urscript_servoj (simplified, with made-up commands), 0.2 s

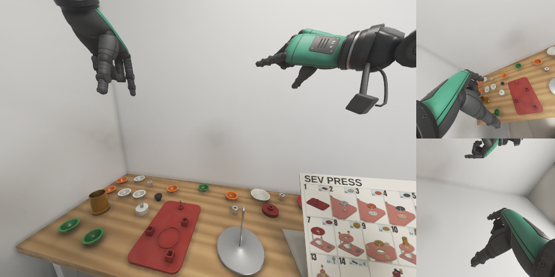R joints 130 71 -81 107 91 -30 -38, 553 -214 546, 97 2 -23, 9 88 47, 72, tips 15 -12 123, 16 105 124, 6 44 75, -10 40 66, -21 39 59. L joints 127 32 -58 76 76 -115 39, 495 173 497, 0 0 -100, -100 0 0, 72, tips 15 12 123, 16 -105 124, 6 -43 74, -10 -40 66, -21 -39 60. Torso joints 234. Base. Head -3 7. Camera 157 -5 474, 96 -5 -26, -5 -100 1
right: servoj([2.2727, 1.2345, -1.4095, 1.8721, 1.5854, -0.5231, -0.6716])
right: rq_move(64)
right: set_thumb([0.015, -0.012, 0.123])
right: set_index([0.016, 0.105, 0.124])
right: set_middle([0.006, 0.044, 0.075])
right: set_ring([-0.010, 0.040, 0.066])
right: set_little([-0.021, 0.039, 0.059])
left: servoj([2.2204, 0.5562, -1.0094, 1.3201, 1.3197, -2.0069, 0.6765])
left: rq_move(65)
left: set_thumb([0.015, 0.012, 0.123])
left: set_index([0.016, -0.105, 0.124])
left: set_middle([0.006, -0.043, 0.074])
left: set_ring([-0.010, -0.040, 0.066])
left: set_little([-0.021, -0.039, 0.060])
set_torso([0.234])
set_base([0.000, 0.000, 0.0000])
set_head([-0.0547, 0.1281])

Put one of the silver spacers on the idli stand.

right: servoj([2.3417, 1.2313, -1.4356, 1.8331, 1.8166, -0.7194, -0.3629])
right: rq_move(65)
right: set_index([0.016, 0.106, 0.124])
left: servoj([2.2182, 0.5577, -1.0094, 1.3233, 1.3201, -2.0063, 0.6780])
left: set_index([0.016, -0.106, 0.124])
left: set_middle([0.006, -0.043, 0.075])
left: set_ring([-0.010, -0.040, 0.067])
